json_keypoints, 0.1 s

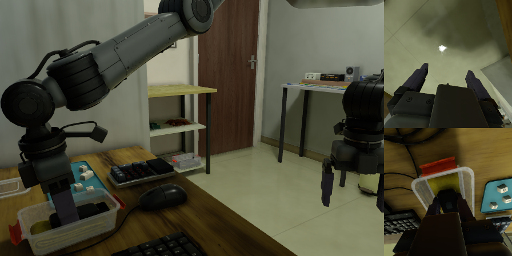R 521 -533 38, -11 10 -99, -68 -73 0, 42. L 320 -11 19, 0 0 -100, 0 -100 0, 94. Base. Camera 910 -208 308, -94 -23 -24, -23 97 -1
{"right": {"points": [534.6, -545.3, 156.3, 542.3, -510.4, 37.6, 499.9, -555.7, 37.7]}, "left": {"points": [320.4, -11.0, 139.4, 320.4, -68.0, 19.4, 320.4, 46.0, 19.4]}, "base": [0.0, 0.0, 0.000]}

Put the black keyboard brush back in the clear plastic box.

{"right": {"points": [534.2, -544.4, 152.1, 547.8, -504.4, 33.3, 495.2, -560.7, 33.4]}, "left": {"points": [320.7, -10.4, 139.2, 320.7, -67.4, 19.2, 320.7, 46.6, 19.2]}, "base": [-0.2, 0.1, 0.000]}
